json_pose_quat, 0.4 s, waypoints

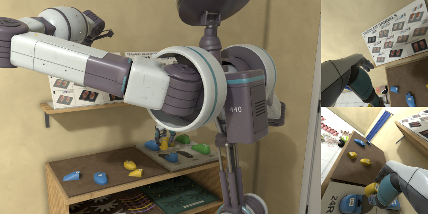R 551 -391 115, 14 -12 -98, 70 72 1, 20, tips 21 29 153, 23 84 154, 9 55 79. L 648 67 520, 0 0 -100, -100 0 0, 119, tips 22 14 152, 30 -130 154, 6 -130 154. Camera -486 877 688, 63 -75 -22, -77 -64 0
{"right": {"position": [0.551, -0.391, 0.115], "rotation": [0.090, 0.375, 0.922, -0.029], "gripper": 0.020, "thumb": [0.021, 0.029, 0.153], "index": [0.023, 0.084, 0.154], "middle": [0.009, 0.055, 0.079]}, "left": {"position": [0.648, 0.067, 0.520], "rotation": [0.001, 0.707, -0.707, 0.000], "gripper": 0.119, "thumb": [0.022, 0.014, 0.152], "index": [0.030, -0.130, 0.154], "middle": [0.006, -0.130, 0.154]}}

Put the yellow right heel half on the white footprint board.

{"right": {"position": [0.489, -0.478, 0.113], "rotation": [0.087, 0.234, 0.968, -0.015], "gripper": 0.004, "thumb": [0.023, 0.053, 0.147], "index": [0.027, 0.061, 0.147]}, "left": {"rotation": [0.000, 0.707, -0.707, 0.000]}}
